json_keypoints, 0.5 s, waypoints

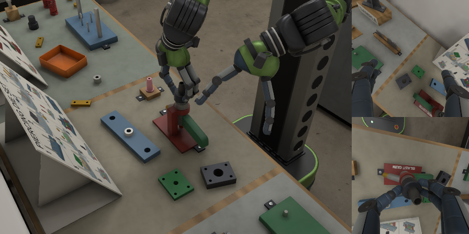R 580 165 138, -5 22 -97, -18 96 23, 31, tips 0 -24 144, 12 24 146, -12 24 146. L 612 390 252, 61 20 -77, 51 -84 19, 126, tips 0 75 145, 12 -74 147, -12 -74 147. Base. Camera 1070 819 823, -43 -59 -69, -81 59 0
{"right": {"points": [586.9, 138.0, 255.0, 584.8, 140.4, 132.3, 575.8, 189.1, 144.0], "thumb": [0.0, -23.8, 143.6], "index": [11.5, 23.9, 145.8], "middle": [-11.5, 24.5, 145.7]}, "left": {"points": [538.3, 366.9, 344.0, 649.0, 329.2, 266.3, 574.4, 451.6, 237.9], "thumb": [0.0, 75.2, 145.4], "index": [11.5, -74.1, 146.5], "middle": [-11.5, -74.1, 146.5]}, "base": [0.0, 0.0, 0.000]}

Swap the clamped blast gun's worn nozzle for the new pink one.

{"right": {"points": [610.8, 165.1, 256.0, 601.0, 166.2, 135.0, 565.8, 169.8, 143.4], "thumb": [0.0, 3.6, 131.8], "index": [11.5, 1.7, 137.8], "middle": [-11.5, 3.5, 138.7]}, "left": {"points": [538.6, 367.5, 343.9, 649.4, 329.9, 266.1, 574.7, 452.2, 237.8]}, "base": [0.1, 0.2, 0.000]}
